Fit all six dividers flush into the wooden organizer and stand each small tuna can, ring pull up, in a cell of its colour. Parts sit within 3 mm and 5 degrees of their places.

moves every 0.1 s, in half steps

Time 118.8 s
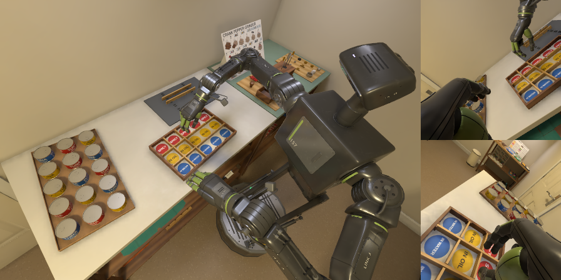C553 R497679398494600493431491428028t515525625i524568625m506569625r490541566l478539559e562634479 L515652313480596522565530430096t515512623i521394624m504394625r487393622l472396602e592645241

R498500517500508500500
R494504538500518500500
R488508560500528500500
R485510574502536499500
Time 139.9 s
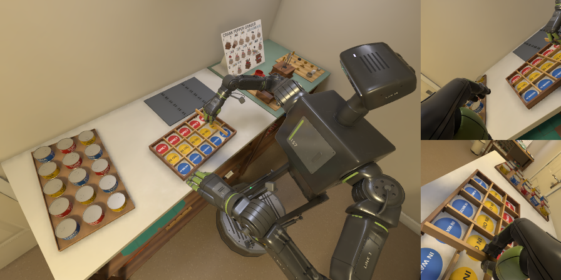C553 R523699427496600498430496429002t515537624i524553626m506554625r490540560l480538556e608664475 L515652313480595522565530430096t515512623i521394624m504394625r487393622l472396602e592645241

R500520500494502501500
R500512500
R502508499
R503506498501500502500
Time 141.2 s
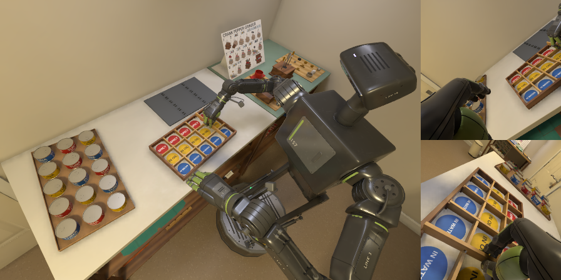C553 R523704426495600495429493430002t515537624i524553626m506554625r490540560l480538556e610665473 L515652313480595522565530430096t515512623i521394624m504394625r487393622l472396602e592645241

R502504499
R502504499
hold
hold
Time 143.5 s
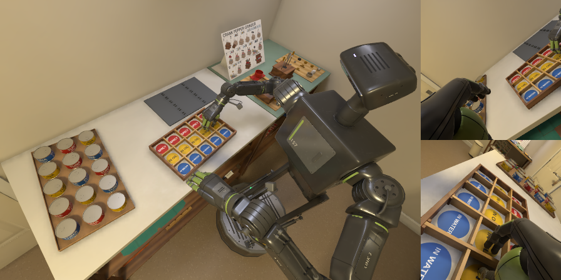C553 R523709426497600493429493430032t515522623i524570626m506568625r490540563l479538558e610666473 L515652313480595522565530430096t515512623i521394624m504394625r487393622l472396602e592645241

Rr500500502l500500501
R503496501i500498500r500500502
R502480499t500496501r500500502l500501501
R503458498t500501501
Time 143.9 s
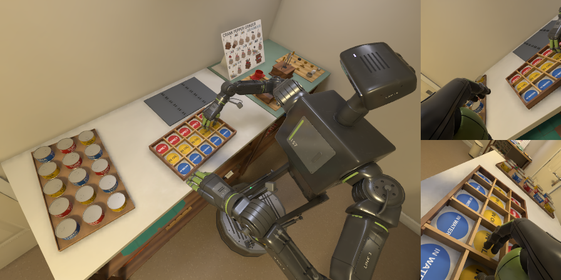C553 R523707426497600493429493430038t515516624i524568625m506569625r490540565l478539559e610666473 L515652313480596522565530430096t515512623i521394624m504394625r487393622l472396602e592645241

R503432498t500508501
R502412496t500509500
R502402496t500507500
R502406496
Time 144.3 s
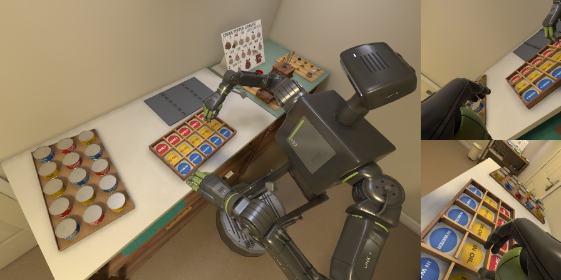C553 R523689426497600493429493430029t515524624i524568625m506569625r490540566l478539559e607662476 L515652313480595522565530430096t515512623i521394624m504394625r487393622l472396602e592645241

R502424496
R501446497
R502470499
hold
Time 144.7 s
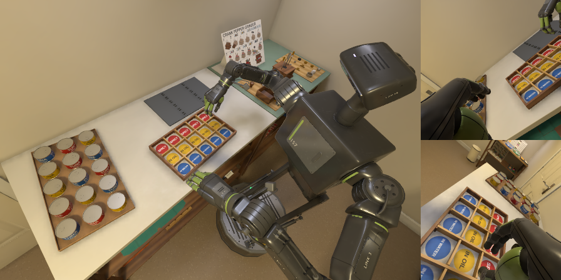C553 R523679426497600493429493430029t515525624i524568625m506569625r490540566l478539559e603660478 L515652313480596522565530430096t515512623i521394624m504394625r487393622l472396602e592645241

hold
hold
B500501499
B501503495
B501505489
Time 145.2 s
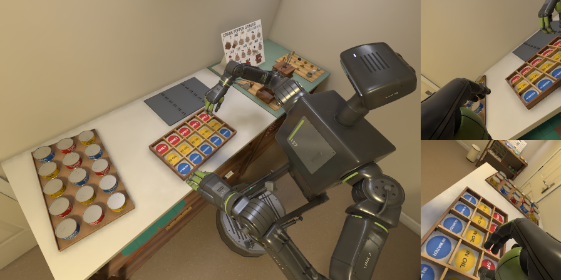C553 R524679426497600493428493431029t515525624i524568625m506569625r490540566l478539559e603660477 L514652313480596522565530430096t515512623i521394624m504394625r487393622l472396602e591645241

B502508483
B503512477
B504515471
B505517465
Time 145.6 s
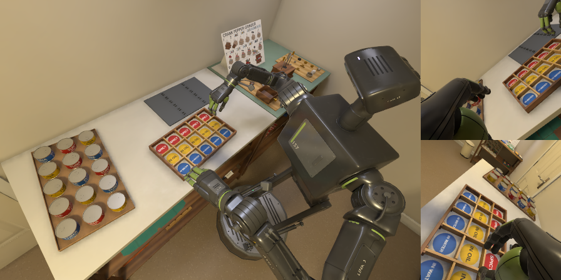C553 R530679428496600494423493436029t515525624i524568625m506569625r490540566l478539559e612660474 L512652316482595524559530425096t515512623i521394624m504394625r487393622l472396602e584645238

B506520460
B506523455
B507525450
B508527445
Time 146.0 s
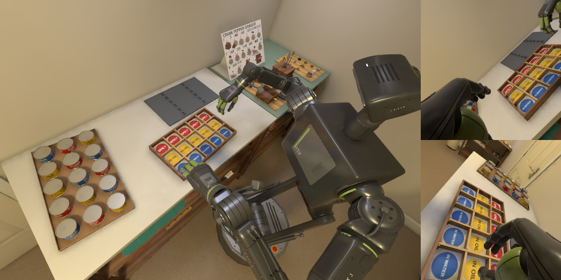C553 R541679430495600494415493448029t515525624i524568625m506569625r490540566l478539559e628660464 L508652322485596526548530417096t515512623i521394624m504394625r487393622l472396602e570645235

B509529440
B510531436
B511534432
B511535429
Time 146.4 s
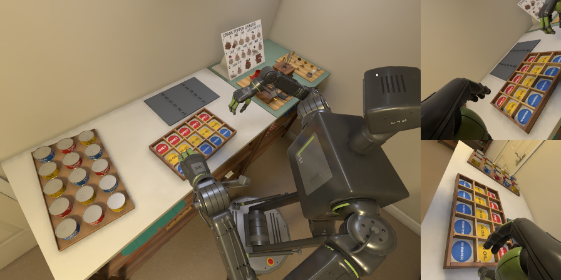C553 R557679431494600495406493465029t515525624i524568625m506569625r490540566l478539559e648660448 L503652330491596528531530410096t515512623i521394624m504394625r487393622l472396602e547645234

B511537426
B512538422
B512539420
B513540418
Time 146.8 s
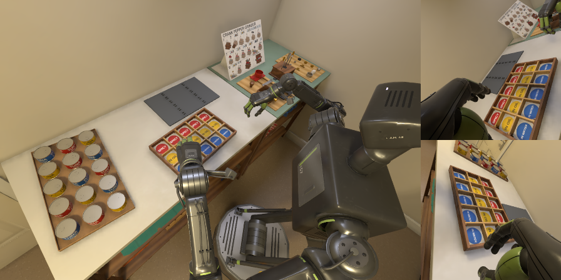C553 R576679427493600497401493488029t515525624i524568625m506569625r490540566l478539559e668660423 L501652342498595530509530405096t515512623i521394624m504394625r487393622l472396602e521645237

B513541417
B514542415
B514542415
B514543413
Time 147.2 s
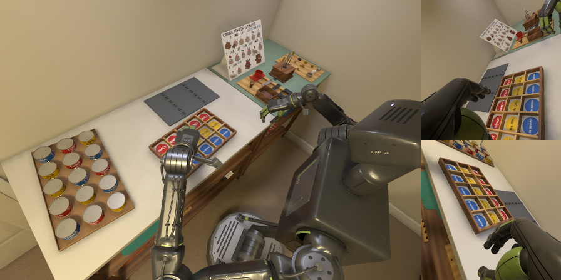C553 R595679418493600499401493514029t515525624i524568625m506569625r490540566l478539559e683660390 L500652355505595529485530406096t515512623i521394624m504394625r487393622l472396602e494645248

B514543413
B514542414
B513542415
B513542415
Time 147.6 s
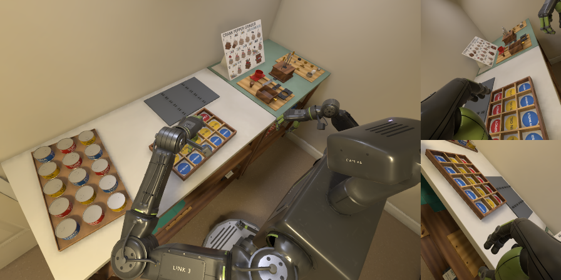C553 R611679404493600500408493538029t515525624i524568625m506569625r490540566l478539559e689660355 L504652367512596527461530413096t515512623i521394624m504394625r487393622l472396602e470645266

B513541417
B513539420
B513539421
B512538424
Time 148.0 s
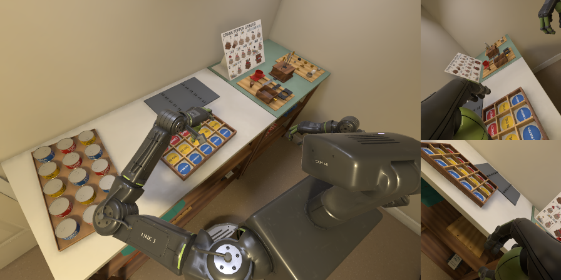C553 R622679388493600502420493559029t515525624i524568625m506569625r490540566l478539559e687660321 L509652378518596523441530425096t515512623i521394624m504394625r487393622l472396602e452645288

B511536427
B511534431
B510532434
B509530438
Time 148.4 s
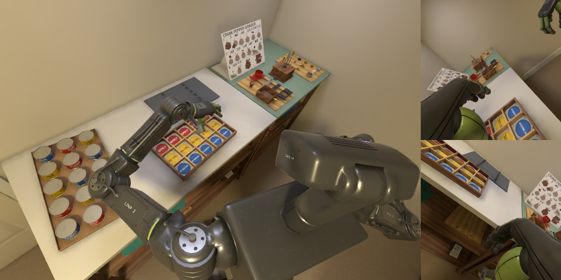C553 R629679372494600504434493574029t515525624i524568625m506569625r490540566l478539559e678660293 L516652386523595519427530438096t515512623i521394624m504394625r487393622l472396602e442645310

B508528443
B508526448
B507524453
B506521457
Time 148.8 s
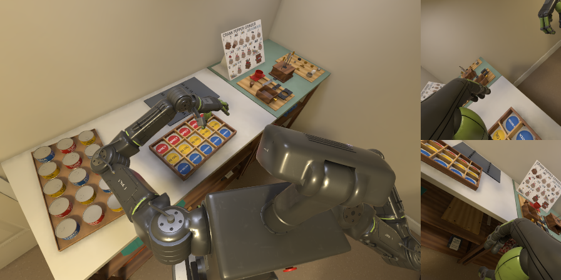C553 R631679360494600504446493584029t515525624i524568625m506569625r490540566l478539559e667660274 L522652391525595515419530450096t515512623i521394624m504394625r487393622l472396602e437645327

B505518463
B504516468
B503513475
B502510481
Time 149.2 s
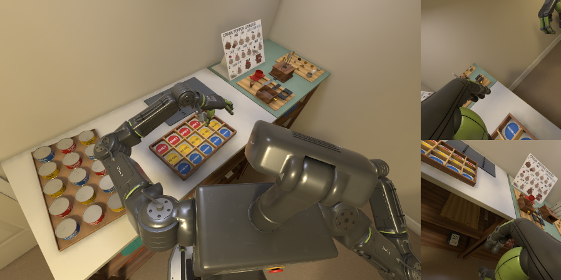C553 R632679353495600505453493588029t515525624i524568625m506569625r490540566l478539559e659660262 L526652393527595513415530457096t515512623i521394624m504394625r487393622l472396602e435645338

B502507486
B501504492
hold
hold
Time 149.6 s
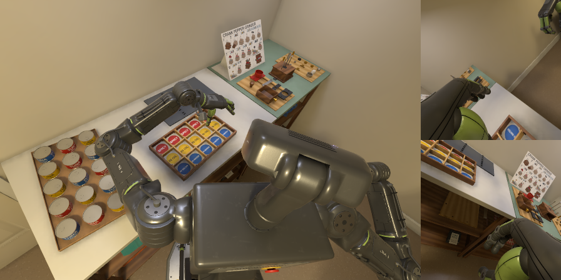C553 R632679351495600505455493589029t515525624i524568625m506569625r490540566l478539559e657660259 L526652393527595512414530459096t515512623i521394624m504394625r487393622l472396602e435645342

hold
hold
Li501500500m501500500r500516501l500505502
Li502500500r500543492l502529507
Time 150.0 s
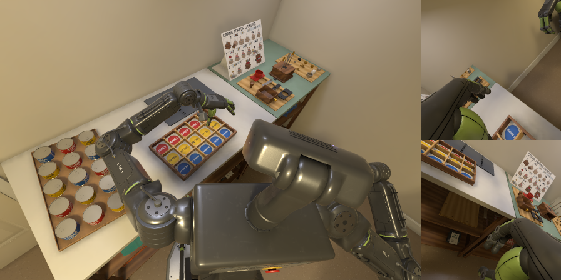C553 R632679351495600505455493589029t515525624i524568625m506569625r490540566l478539559e657660259 L527652393527596512414530459096t515512623i522395624m504394625r487402622l472399604e435645342

Lm502500500r502562465l506558491
Li502500500r503549448l507559463
Ll505534455
Lr501504479l501507468
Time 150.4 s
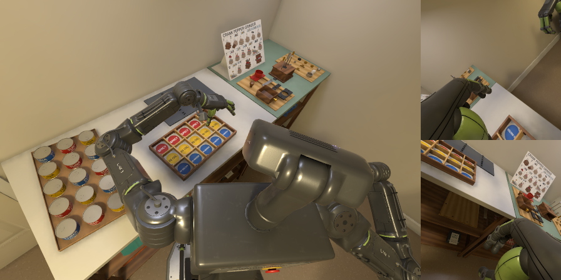C553 R632679351495600505455493589029t515525624i524568625m506569625r490540566l478539559e657660259 L527652393527595512414530459096t515512623i524395624m506394625r490461572l479462568e435645342

Ll500499487
L496498498t500497501i500504501m500504500r500499495l500500494
L482504489500502500500t500489501i500508501m500511500
L460510479499504503500t500490501
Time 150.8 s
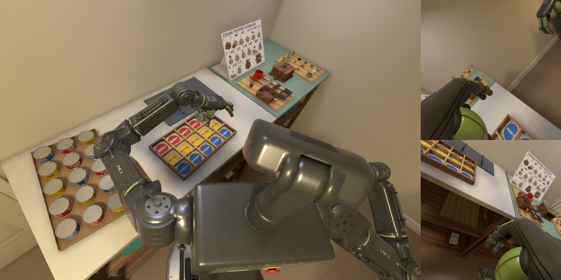C553 R632679351495600505455493589029t515525624i524568625m506569625r490540566l478539559e657660259 L525653392527596512413529460090t515505625i524401626m506401625r490460566l478461560e434646341

L436518465499506505500t500494500i500505500m500505500
L417524456499508505500t500498500m500501500
L401528449497510506500i500502500m500501500
L392532445498510508500
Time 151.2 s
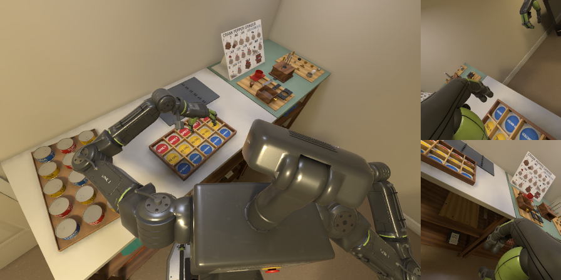C553 R632679351495600505455493589029t515525624i524568625m506569625r490540566l478539559e657660259 L506659383523597510410525465082t515502624i524404625m506404625r490460566l478461559e423647328

L387534441498510508500
L387536441496512509500
L387536441496512509500
L388534442496512509500
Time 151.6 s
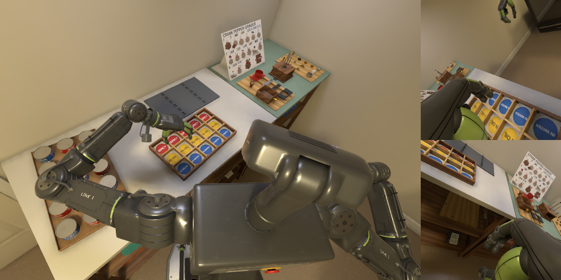C553 R632679351495600505455493589029t515525624i524568625m506569625r490540566l478539559e657660259 L482666370517598507406519471082t515501625i524405625m506405625r490460566l478461559e410644307

L388534442496512509500
L388536442496512509500
L387536441496512509500
L388534442495510507500
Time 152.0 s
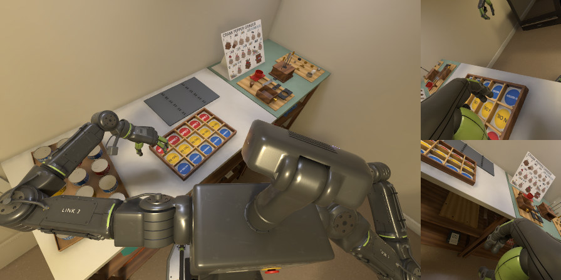C553 R632679351495600505455493589029t515525624i524568625m506569625r490540566l478539559e657660259 L458674358511599504403512479082t515501625i524405625m506405625r490460566l478461559e404632287

L388534442495510507500
L389534444496512509500
L389538444496512509500
L392540445498512508500e504470467
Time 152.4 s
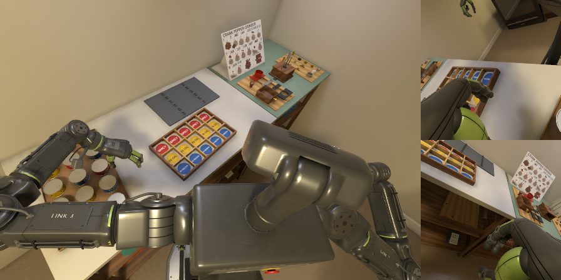C553 R632679351495600505455493589029t515525624i524568625m506569625r490540566l478539559e657660259 L433682346506600501401506486082t515501625i524405625m506405625r490460566l478461559e404619275

L404544449498510508500e504480479
L421546460498510508500e501492495
L444542470497508506500
L461532481500506504500
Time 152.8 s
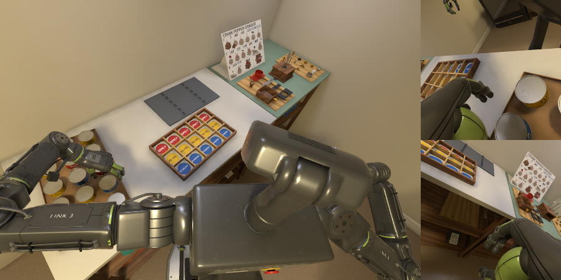C553 R632679351495600505455493589029t515525624i524568625m506569625r490540566l478539559e657660260 L418692338501600500400501492082t515501625i524405625m506405625r490460566l478461559e404616273

L480518489
L494506497499500503500
hold
hold
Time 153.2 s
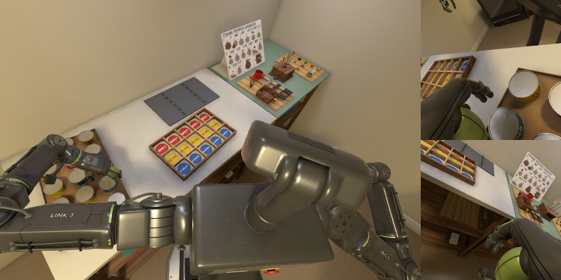C553 R632679351495600505455493589029t515525624i524568625m506569625r490540566l478539559e657660260 L416693337500600500400500493082t515501625i524405625m506405625r490460566l478461559e404616273

hold
hold
L502498503
L503498505
L503498505
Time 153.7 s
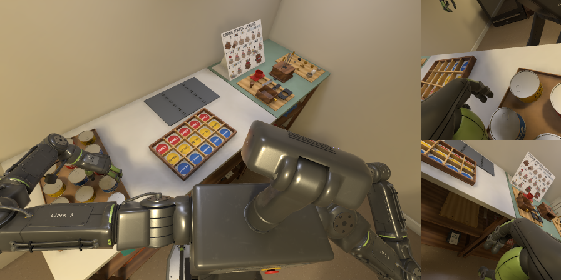C553 R632679351495600505455493589029t515525624i524568625m506569625r490540566l478539559e657660260 L416693337500600500400500493082t515501625i524405625m506405625r490460566l478461559e404617273

hold
hold
L500504500t500499500i500501500m500501500
L497524502t500495500i500505500m500505500
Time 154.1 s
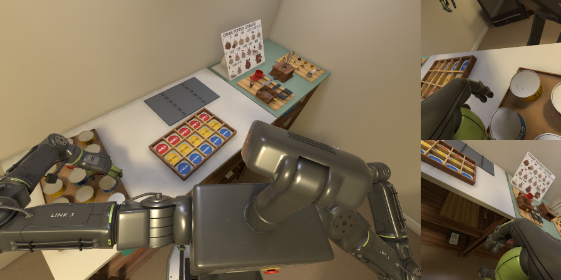C553 R632679351495600505455493589029t515525624i524568625m506569625r490540566l478539559e657660260 L416694338500600500400500493081t515501625i524405625m506405625r490460566l478461559e404617273

L495544503
L495546503t500496500i500505500m500505500
L499536503t500496500i500505500m500505500
L500520500t500496500i500505500m500505500
